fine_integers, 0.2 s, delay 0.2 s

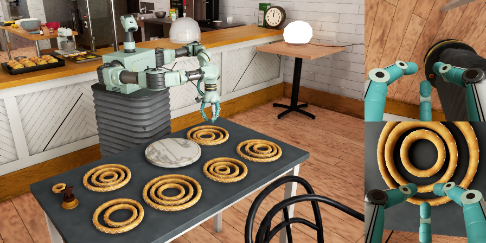R 578 -38 87, 7 -8 -99, -67 73 -11, 28, tips 0 -22 147, 19 11 147, -19 11 147. L 317 363 59, 6 -8 -100, 60 -80 10, 27, tips 0 22 147, 19 -11 146, -19 -11 146. Base. Camera 1327 -1439 759, -51 77 -40, 84 54 -3
57767,-3773,8732,-11236,28931,-1568,2819,0,-2219,14686,1926,1086,14658,-1893,1117,14694,31739,36285,5887,28920,9625,429,2721,0,2170,14681,1876,-1106,14643,-1853,-1056,14644,0,0,0

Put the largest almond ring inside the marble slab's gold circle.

57851,-3955,8710,-11233,28927,-1515,2788,0,-2181,14713,1918,1136,14703,-1916,1135,14704,31812,36152,5929,28956,9650,417,2801,0,2169,14686,1902,-1131,14655,-1889,-1064,14656,5920,-8935,-1355
